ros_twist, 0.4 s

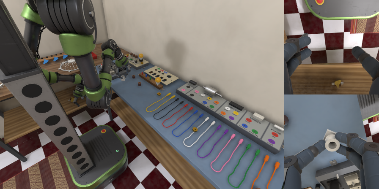R 384 11 889, -3 0 -100, -95 31 3, 13, tips 0 -17 144, 12 14 146, -12 13 146. L 93 230 625, 0 0 -100, -99 12 0, 69, tips 0 44 145, 12 -42 147, -12 -42 147. Base. Camera -30 -709 1413, 48 58 -65, 77 -64 0

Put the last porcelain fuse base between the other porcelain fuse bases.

right_twist: {linear: {x: 0.054, y: 0.246, z: 0.050}, angular: {x: 0.01, y: 0.00, z: 0.84}}
right_gripper: {position: 0.000}
right_thumb: {thumb_x: 0.000, thumb_y: 0.000, thumb_z: 0.000}
right_index: {index_x: 0.000, index_y: 0.000, index_z: 0.000}
right_middle: {middle_x: 0.000, middle_y: 0.000, middle_z: 0.000}
left_twist: {linear: {x: 0.000, y: 0.001, z: 0.000}, angular: {x: 0.00, y: 0.00, z: 0.00}}
left_gripper: {position: 0.070}
left_thumb: {thumb_x: 0.000, thumb_y: 0.000, thumb_z: 0.000}
left_index: {index_x: 0.000, index_y: 0.000, index_z: 0.000}
left_middle: {middle_x: 0.000, middle_y: 0.000, middle_z: 0.000}
cmd_vel: {linear: {x: 0.000, y: 0.000}, angular: {z: 0.000}}
